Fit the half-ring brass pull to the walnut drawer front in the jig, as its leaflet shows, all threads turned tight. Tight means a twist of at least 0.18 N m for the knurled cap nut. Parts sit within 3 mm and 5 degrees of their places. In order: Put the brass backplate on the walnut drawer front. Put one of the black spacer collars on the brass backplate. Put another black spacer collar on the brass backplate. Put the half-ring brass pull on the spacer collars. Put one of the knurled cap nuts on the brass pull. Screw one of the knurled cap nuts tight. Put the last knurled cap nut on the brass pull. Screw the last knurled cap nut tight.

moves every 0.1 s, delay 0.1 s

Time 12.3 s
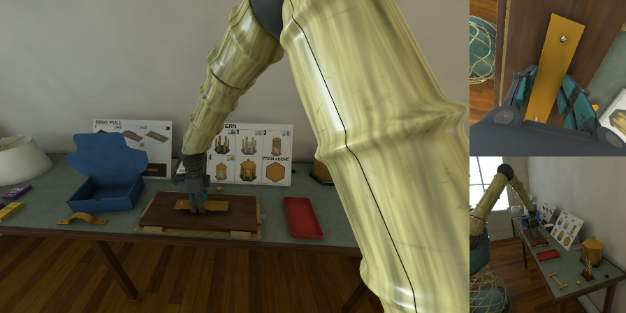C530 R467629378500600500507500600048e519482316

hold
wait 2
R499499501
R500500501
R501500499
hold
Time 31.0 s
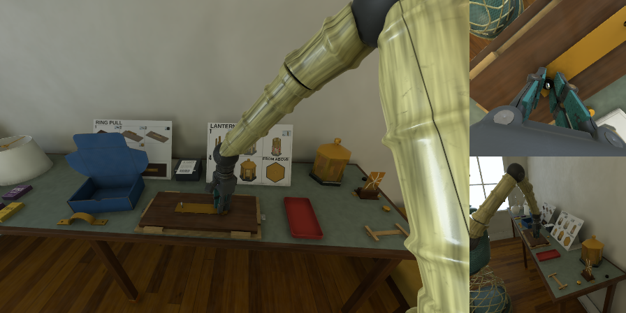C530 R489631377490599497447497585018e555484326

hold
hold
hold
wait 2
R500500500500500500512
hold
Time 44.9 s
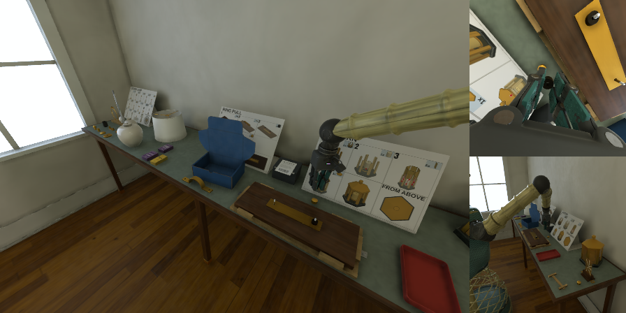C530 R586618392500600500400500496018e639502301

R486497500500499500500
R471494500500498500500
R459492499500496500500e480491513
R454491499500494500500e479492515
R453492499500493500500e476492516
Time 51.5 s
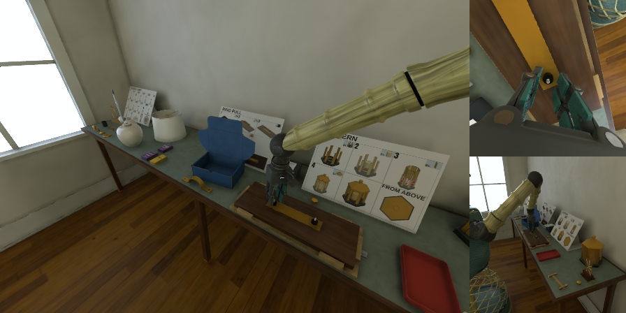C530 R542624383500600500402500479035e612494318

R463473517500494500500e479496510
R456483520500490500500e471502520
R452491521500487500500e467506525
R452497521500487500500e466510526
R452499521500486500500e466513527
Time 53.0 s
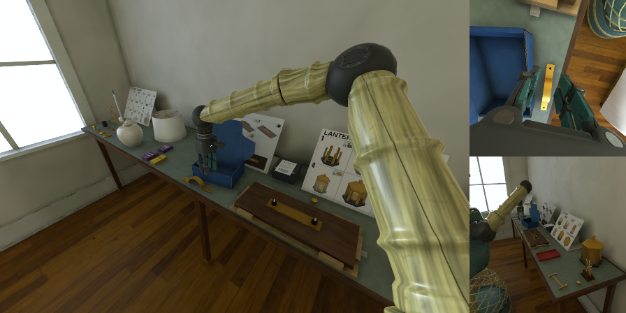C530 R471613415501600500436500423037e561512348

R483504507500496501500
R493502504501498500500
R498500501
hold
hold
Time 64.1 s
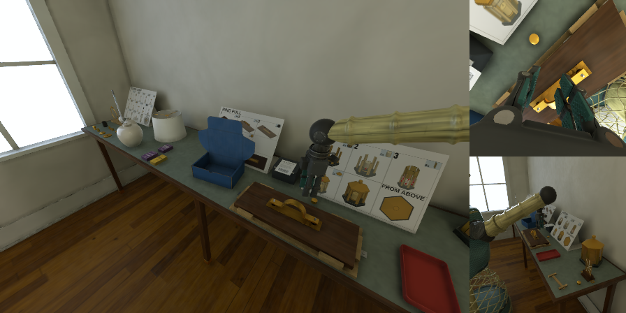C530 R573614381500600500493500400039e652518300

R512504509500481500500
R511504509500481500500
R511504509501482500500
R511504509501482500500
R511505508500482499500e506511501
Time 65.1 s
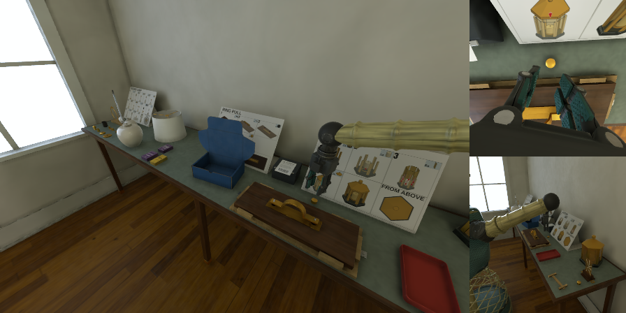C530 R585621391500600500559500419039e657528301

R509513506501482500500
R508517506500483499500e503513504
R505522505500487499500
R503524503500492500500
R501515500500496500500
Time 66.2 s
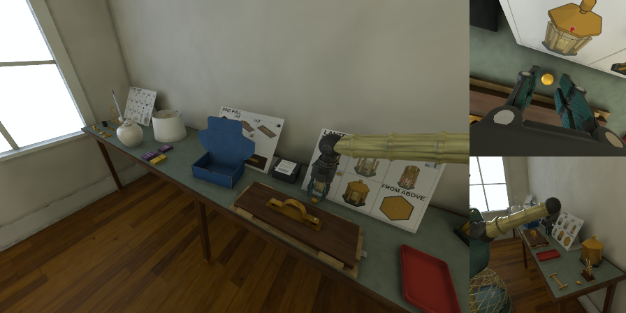C530 R590633394500600500581500442039e658535304

R499517498
R499514499
R500508499
hold
hold
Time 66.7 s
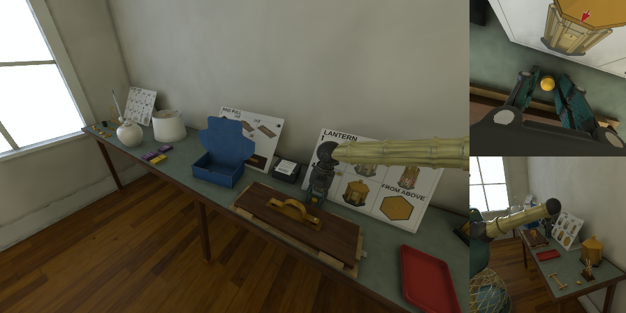C530 R590640393500600500581500442040e658537305

R499499500
hold
hold
hold
R499499500
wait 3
R499500500500500500473
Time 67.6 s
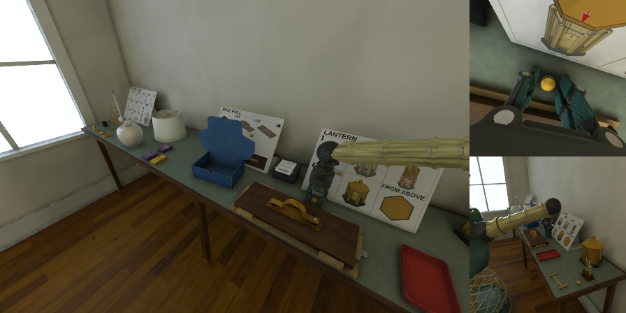C530 R590640393500600500581500442039e658536306

hold
hold
hold
hold
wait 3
R498484499e503498495
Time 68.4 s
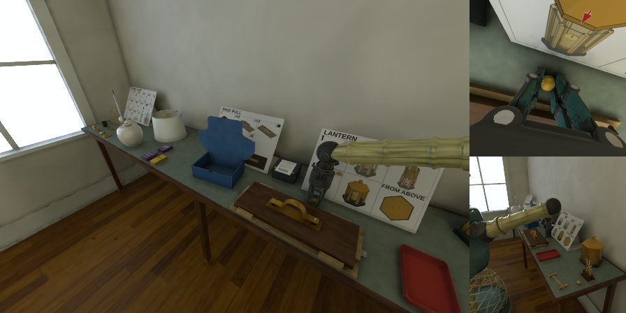C530 R589640393500600500581500442023e658536306

R496468498500498500500e504494491
R488460495500492500500
R480462493500486500500
R474469491500483499500
R472475490500482499500
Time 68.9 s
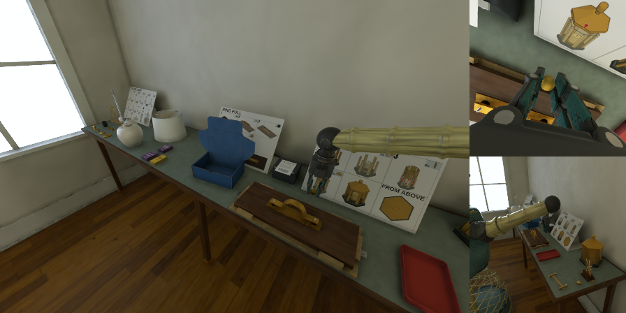C530 R583623391500600501589500454023e658532303

R470480490499482500500
R469483489499482500500e492493507
R468485488500482500500
R467488488500482501500
R464490488500482501500
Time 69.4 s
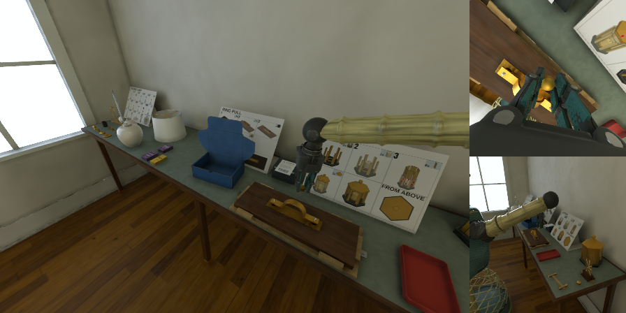C530 R567614385501600501599499487023e653526306

R464493488499484500500
R471503489499489500500e487496513
R481511493500495500500e493503511
R492510497e497504506
R498504499e500501501
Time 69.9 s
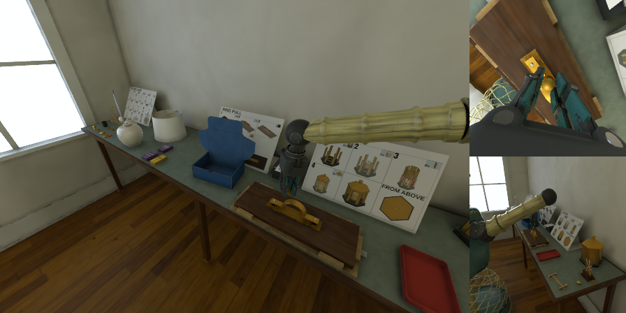C530 R552615380501600500600499508023e645523312

R499500499500500501500
hold
R498500501
R491503502
R482506503
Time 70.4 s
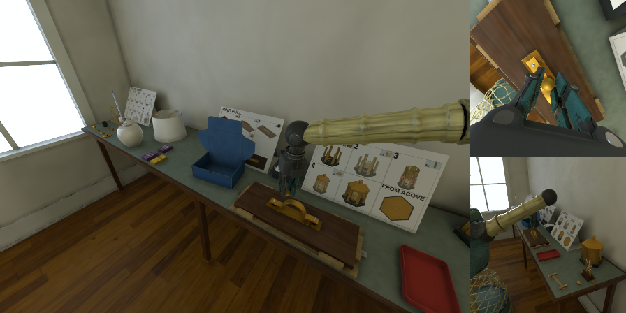C530 R551615380500600500600500507023e645523313

R477510504
R478514504
R486515503
R494514501
R498508500
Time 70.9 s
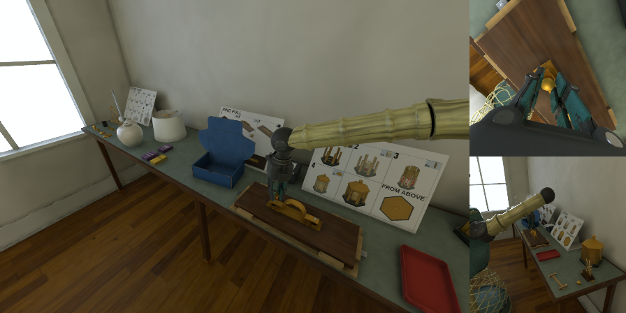C530 R542622382500600500600500508023e637522321

hold
hold
R500500500
R501501500
R501502500
R500503499e501505502
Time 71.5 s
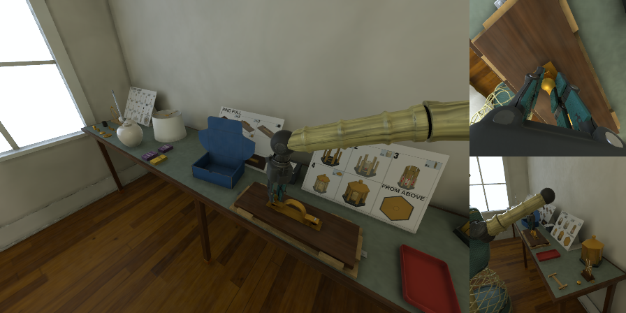C530 R542624382500600500600500507023e636522322

R500504500
R500506500
R499505500
R499503500
R500499500
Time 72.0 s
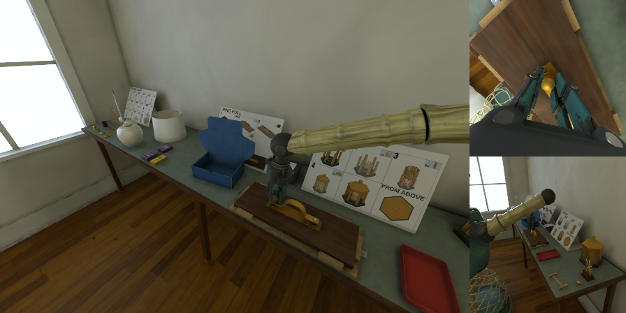C530 R542626383500600500600500507023e637524323

hold
hold
hold
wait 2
R499500500500522500500
R499500500500544500500e493488499
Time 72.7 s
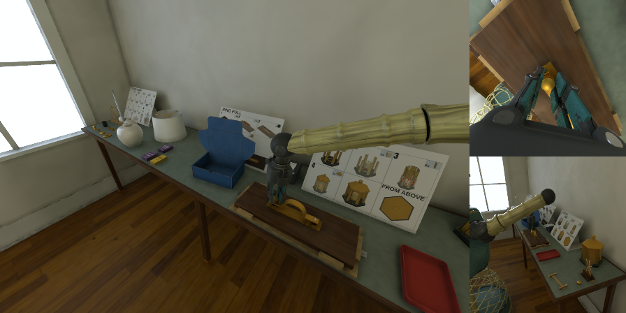C530 R542626382500600500600500503023e637524322

R499500500500552500500
R500500500500552500500e491485498
R500500500500552500500
R500500500500553500500e489483497
R499500500500553500500
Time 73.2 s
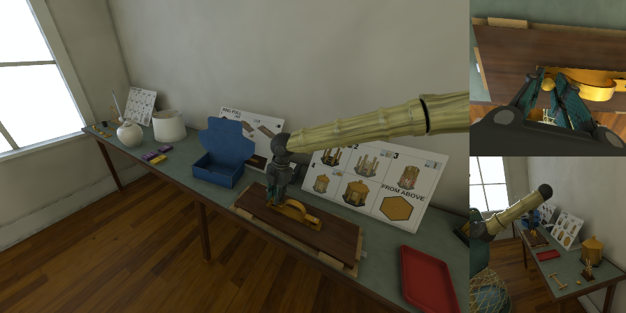C530 R542626382500600500559500419023e632516322

R499500500501553500500e487482497
R499500500501553500500
R500500500500554500500
R500500500500555500500e480477496
R499500500500555500500
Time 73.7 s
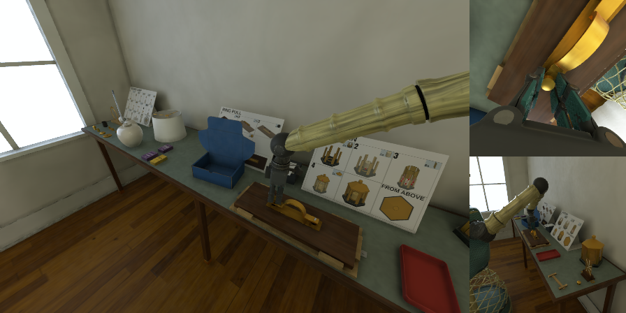C530 R542626382500600500462500407023e624505320

R499500500500555500500e476476496
R499500500500555500500
R499500500500555500500e470475495
R500500500500556500500
R500500500500556500500e464475494
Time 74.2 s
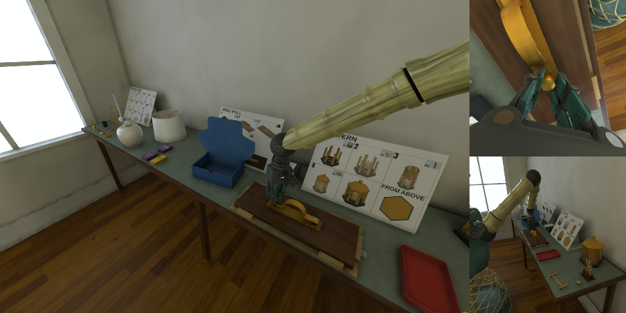C530 R542626382500600500401500486023e610492318

R499500500500555500500
R499500500500555500500e459477494
R499500499501555500500
R500500499501555500500e455480494
R500500499500555499500
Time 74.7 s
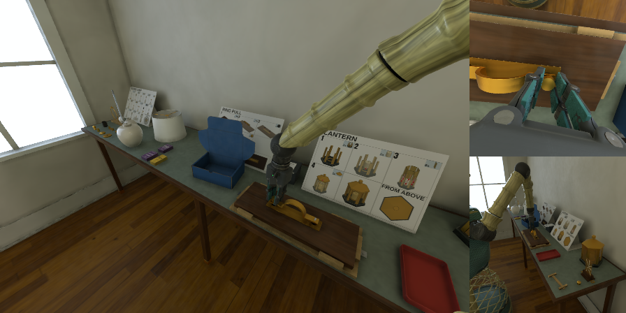C530 R542626382500600500438500579023e588480315

R500500499500555500500e453486494
R500500499500555500500
R500500499500555499500e452492495
R500500499500555499500
R500500499500555500500
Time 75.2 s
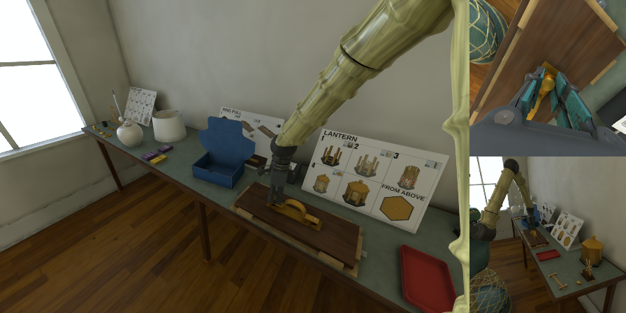C530 R542626382500600500538500593023e564473312

R500500499500555500500e453498496
R500500499499541499500
R500500499499518499510
R500500499500489500506
R500500499500463500500e531500503
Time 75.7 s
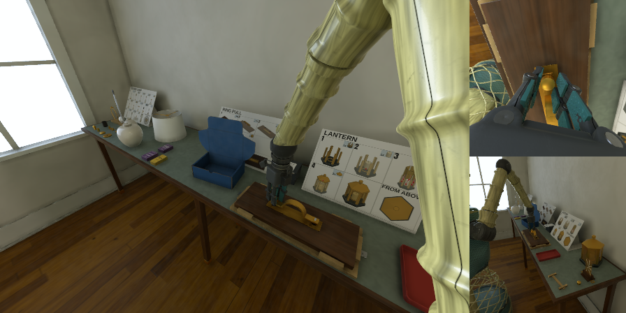C530 R543626382500600500587500550032e545472310

R500500500500448499500
R500500501500444499500e546504505
R499500500499445500500
R500500500499445500500
R500500500500445500500e546511505
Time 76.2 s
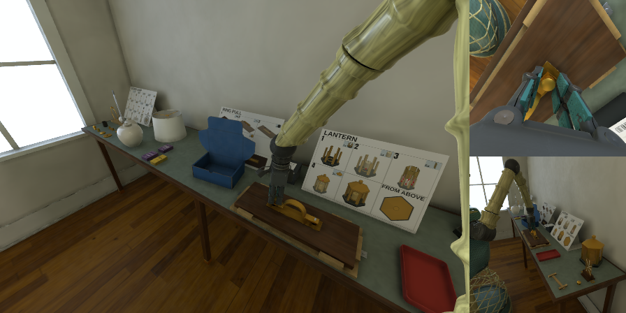C530 R542626382500600500508500600029e566473312

R499499500500445500500
R500500500500446500500e547516506
R500500500500445500500
R500500500500445500500e546521506
R500500500500445500500
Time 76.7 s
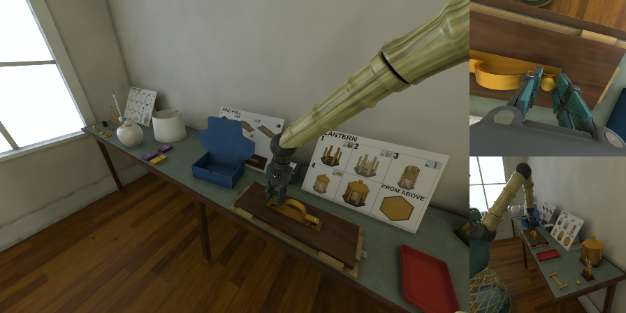C530 R542626382500600500417500557029e590481315

R500500500500445500500e541525506
R499500500500445499500e539527506
R499500500500445499500
R500500500500445500500
R500500500500445500500e529526505
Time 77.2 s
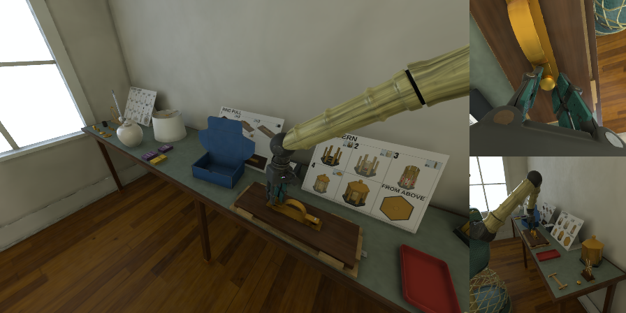C530 R542626382500600500410500457029e612494318

R499500499500445500500
R499500500500445500500e523525505
R499500500500445499500
R500500500500446499500e519523504
R500500499500447500500
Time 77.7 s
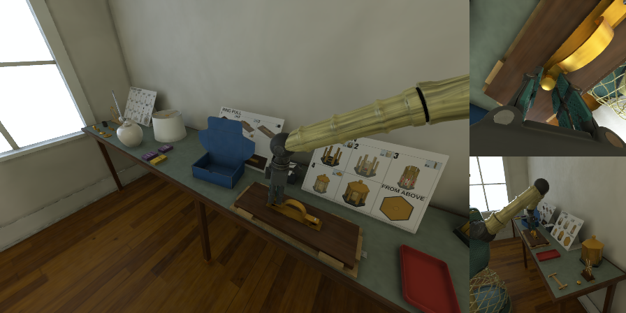C530 R542626382500600500492500400029e625507320

R500501499500447500500e515520503
R500500500500447500500
R499500500500447499500e511518503
R499500500500448499500
R500500500500456500500
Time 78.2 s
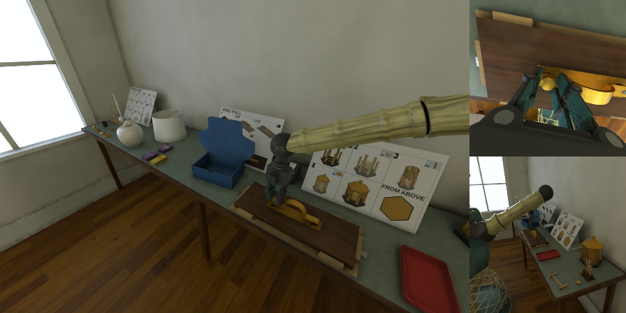C530 R542626382500600500579500439029e633518322

R500500500500476500500e506509501
R499500499500493500500
hold
hold
R500499500500522500483
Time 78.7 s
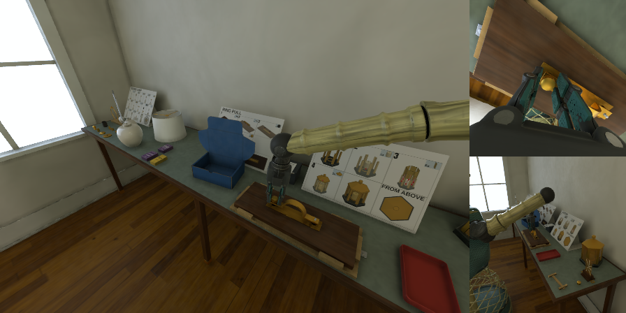C530 R542626382500600500594500467029e635522322

R500500500500544500500e492487498
R499499500500553500500
R499500500500553501500e489484498
R500500500500553501500
R500500500500553500500e487482498
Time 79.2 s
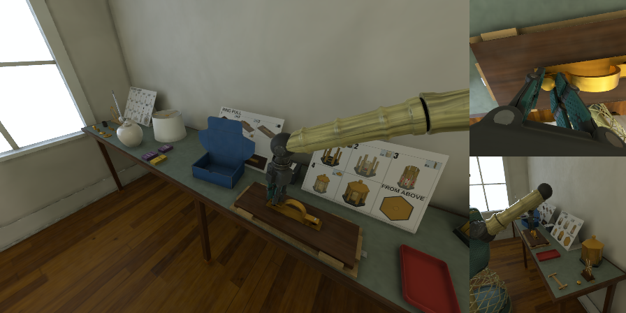C530 R542626382500600500540500408022e631515322

R500500500500553500500
R499500500500553500500e483480497
R499500500500553500500
R500500500500554500500e478477496
R500500500500555500500
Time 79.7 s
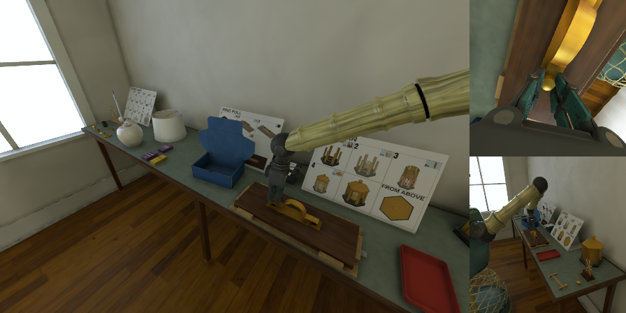C530 R542626382500600500444500417022e623504320

R500500500500555500500e473476496
R499500500500556500500
R500500500500556500500e468475496
R500500500500555500500
R500500500500555500500
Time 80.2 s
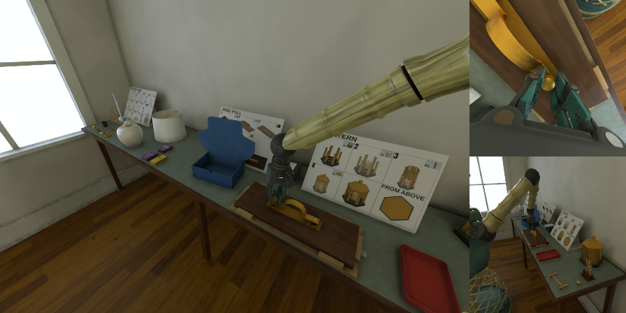C530 R542626382500600500400500507022e608491317

R500500500500546500500e466481495
R500500500500530500500
R500500500500521500500
R500500500500519500500
R500500500500518500500
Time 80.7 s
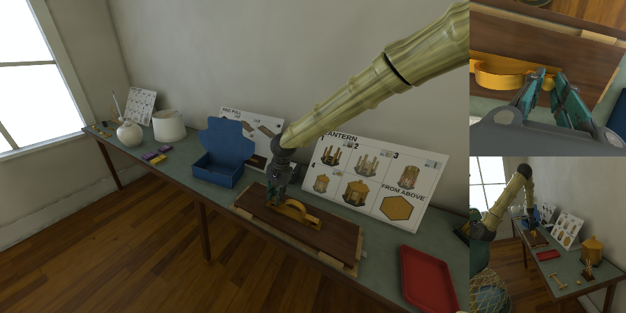C530 R542626382500600500427500568022e592482315

R500500500500518500500e487494499
R500500500500527500500
R500500500500542500500e465488496
R499500499500552500500
R500500499500555499500e452488495
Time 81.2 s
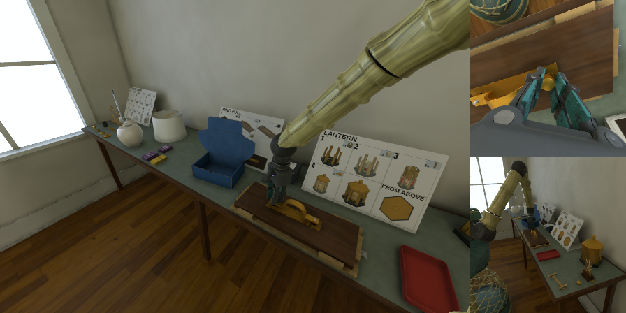C530 R542626382499600500476500597022e581477314

R500500499500555499500
R500500499500555500500
R500500499500556500500e453495496
R500501499499555499500
R500500499499540499500
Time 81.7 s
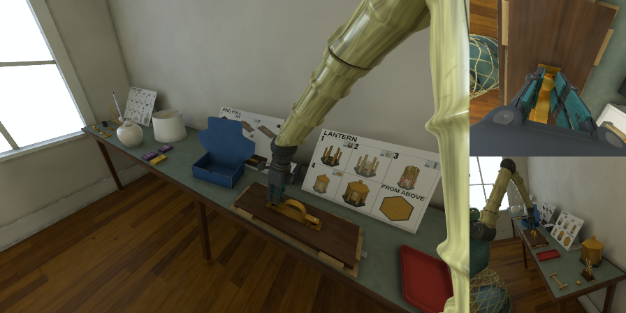C530 R542626382499600501573500569022e557472311

R500500499500518499510
R500500499500489499507e508501500
R500500499500463499500
R500500500500448500500
R500500500500444500500e546505506
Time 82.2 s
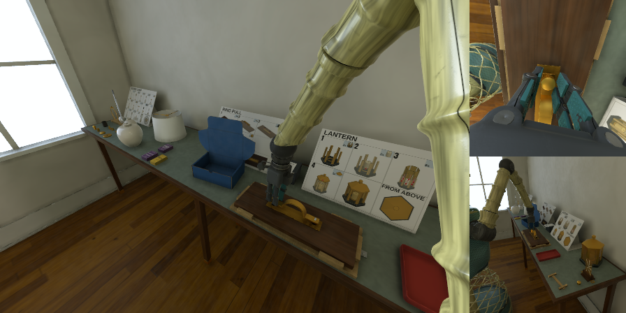C530 R542626382500600500565500576029e553472311

R499500500500445499500
R500500501500445499500e547510506
R499500500500445500500
R500500500500445500500
R500500500499445500500e547517507
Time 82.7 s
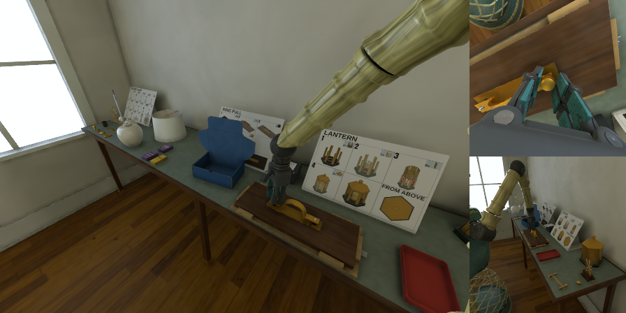C530 R542626382500600500467500594029e578476313

R499499500499445500500e548521507
R500500500500446500500e545522506
R500500500500446500500
R499500500500445500500e539525506
R500500500500445500500e537527506
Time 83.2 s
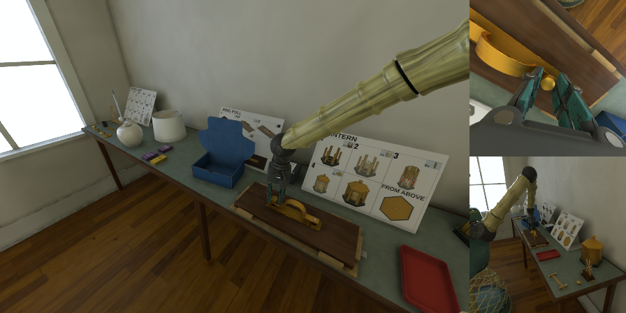C530 R542626382500600500402500519029e602487317

R500500500500445500500e534527505
R500500499500445499500
R499500499500445499500e527525505
R499500500500445500500
R500501500500446500500e523525504
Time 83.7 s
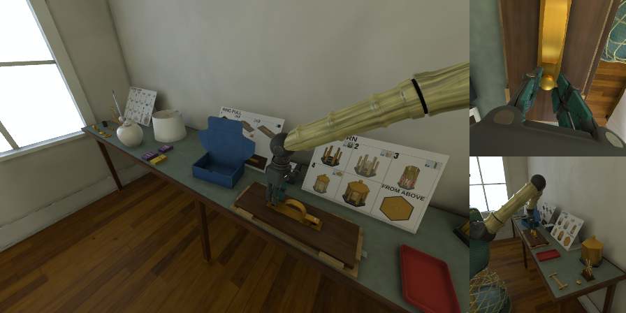C530 R542626382500600500434500424029e619501319

R500500500500446500500
R499500500500447500500e517521503
R499499500500448500500
R500500500500448499500e514519503
R500500500500447499500
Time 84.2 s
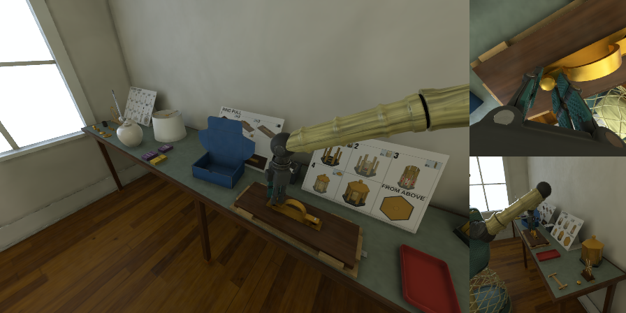C530 R542626382500600500529500404029e629512321

R500500500500447500500e512518503
R499500499500447500500
R500500499500454500500e508514502
R499500500500474500500
hold
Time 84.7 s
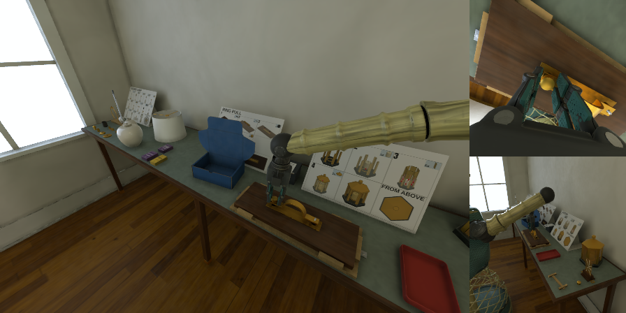C530 R542626382500600500593500464029e635521322

R500500500
hold
hold
R499500500500522500483
R499500500500544500500e492488499
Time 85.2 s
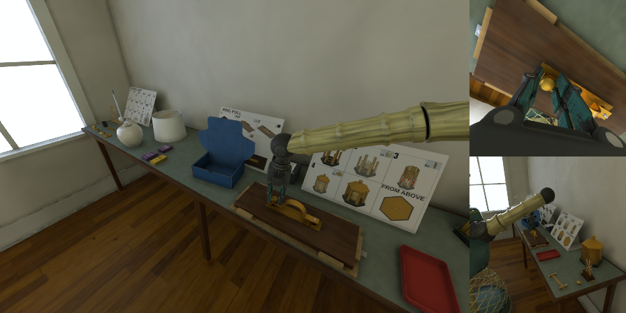C530 R542626382500600500593500463029e636522322

R499499499500552500500
R500499499500553500500e490485498
R500499500500553500500
R500499500500553500500
R500499500500553500500e486481497
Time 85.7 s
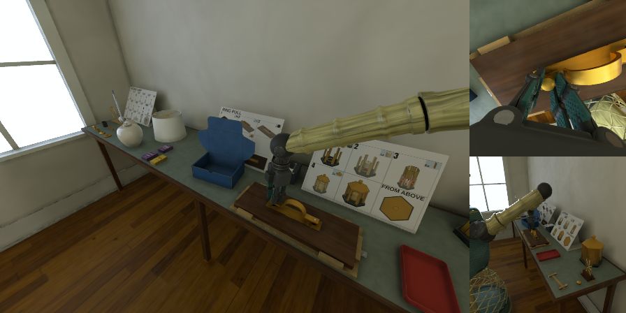C530 R542626382500600500520500402022e630514322

R500499500500552500500
R500499500500553500500e483480496
R500499500500555500500
R500499500500555500500e478476496
R500499500500555500500
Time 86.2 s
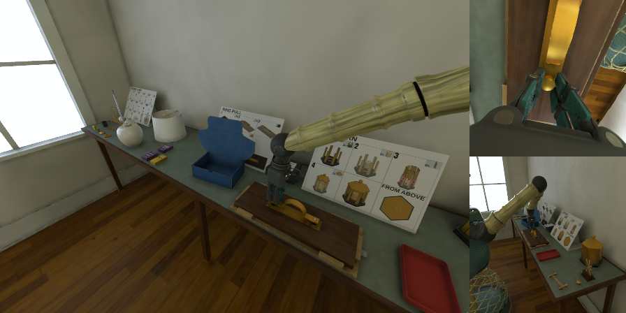C530 R542626382500600500428500431022e621503320

R500499500500555500500e472475495
R500499500500555500500
R500499500500556500500e466475495
R500499499500556499500
R500499499500555499500e459475494
